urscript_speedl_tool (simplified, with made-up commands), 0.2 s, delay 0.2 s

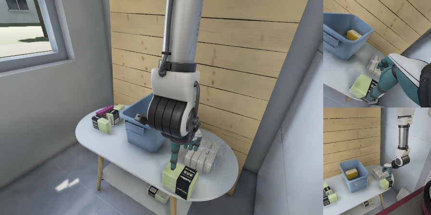R 69 362 353, -1 100 0, 53 0 85, 80, tips 15 1 126, 21 96 126, 4 96 125, -12 98 122. Camera 901, 2 49 87, 100 -3 0

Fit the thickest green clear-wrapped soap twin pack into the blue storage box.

speedl(in_tool([-0.006, 0.003, 0.015, 0.00, 0.00, 0.00]), a=5)
rq_move(47)
set_thumb([0.000, 0.005, -0.003])
set_index([0.000, -0.002, -0.001])
set_middle([0.000, 0.003, 0.000])
set_ring([0.000, 0.000, 0.000])
